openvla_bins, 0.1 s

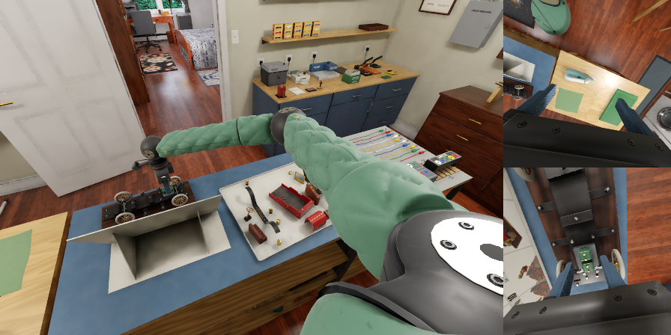R -364 83 952, -1 75 66, -45 -60 67, 48. L -763 166 7, 0 75 66, -83 37 -42, 110. Base. Head -34 41. Camera 789, 1 -75 -66

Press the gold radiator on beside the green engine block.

140 120 127 128 132 132 112 128 128 128 128 128 128 255 128 128 128 128 128
